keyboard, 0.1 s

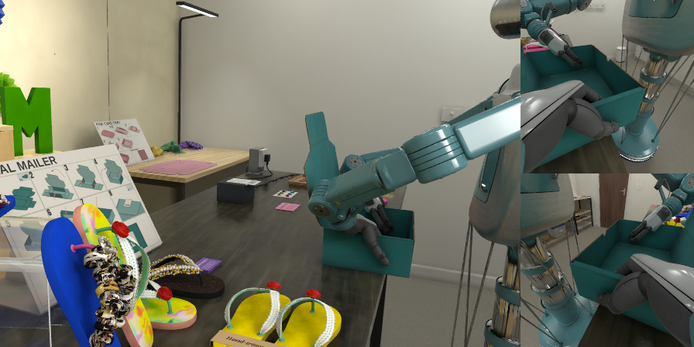R 406 397 1322, 61 79 -11, -26 7 -96, 3, tips 17 39 123, 16 56 123, 4 57 123. L 319 399 1056, 55 78 -31, -40 -8 -91, 8, tips 15 -35 125, 21 -58 126, 4 -58 125. Base. Camera 1337, 1 19 98, 100 -4 0

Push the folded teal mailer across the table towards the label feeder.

R> f2 x3 L> x8 thumb 0 -2 -1 index 0 2 -1 middle 0 2 0
